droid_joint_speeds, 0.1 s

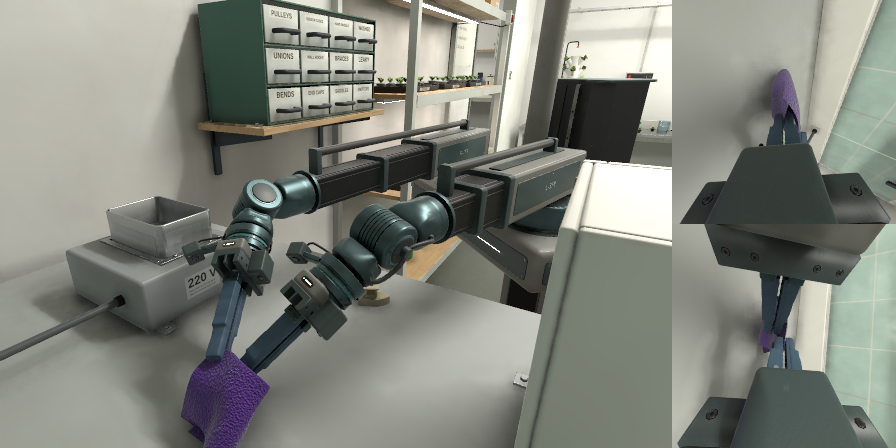R joints -36 159 166 51 -45 -138, 693 465 78, 24 86 -45, 33 36 87, 3. L joints 30 49 49 16 -34 87, 673 485 56, 79 28 -54, 40 44 81, 2. Torso joints 546. Camera 637 864 378, -19 -92 -35, -98 21 0

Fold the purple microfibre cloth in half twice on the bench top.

[-0.04, -0.024, -0.024, -0.29, -0.15, 0.31, 0.93, 0.06, -0.026, -0.026, 0.04, -0.31, 0.05, 1.00, 0.011]
